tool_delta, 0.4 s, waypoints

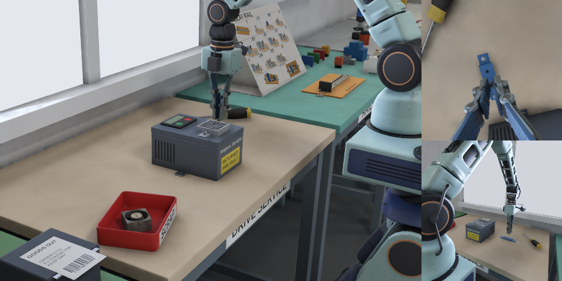R 39 519 1546, 0 100 0, 86 0 -51, 9. Base. Camera 593, 1 36 93, 100 -3 0

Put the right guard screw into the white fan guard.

R386572406499500500491 B500500500
